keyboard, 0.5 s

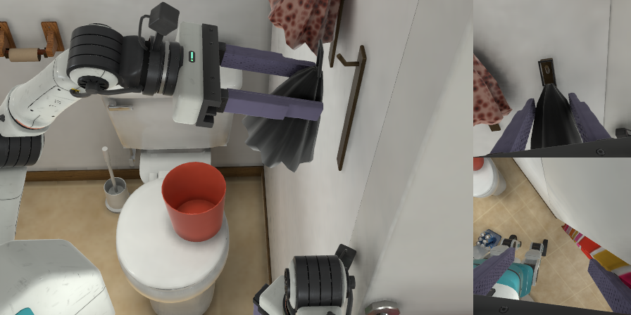R 90 901 319, 0 100 0, 73 0 -69, 128. L 88 555 539, 97 25 5, 5 0 -100, 58. Camera 1755, 0 79 61, 100 0 0

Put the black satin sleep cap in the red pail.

L> a66 f12 s3 x8
